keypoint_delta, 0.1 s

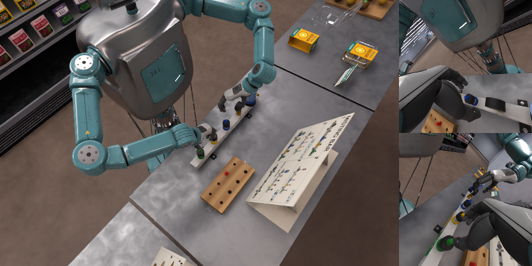R -65 917 520, 0 100 -1, 67 1 75, 44, tips 15 17 124, 21 76 125, 4 76 125. L 64 895 675, 1 100 0, 99 -1 10, 65, tips 15 -7 124, 21 -86 125, 4 -87 125. Base. Camera 1049, -8 85 52, 100 9 0

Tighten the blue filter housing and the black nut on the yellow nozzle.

R504497506521501495483499509t500500500i500500500m500500500 L509494511497501524500499474t500500500i500500500m500499500
